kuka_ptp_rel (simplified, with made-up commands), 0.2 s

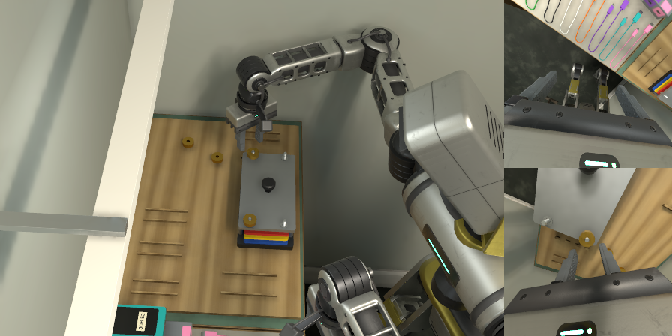R joints 79 105 -79 109 -87 90 78, 280 -515 941, 0 0 -100, 96 27 0, 41. L joints 109 30 -82 111 -68 100 -95, 347 75 1076, 0 0 -100, 0 -100 0, 110. Torso joints 383. Base. Camera 655 486 2103, -23 -60 -76, -95 31 4

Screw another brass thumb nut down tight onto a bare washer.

R: PTP_REL {A1 -0.38, A2 -0.44, A3 -0.24, A4 -2.61, A5 -0.06, A6 -0.49, A7 -10.20}
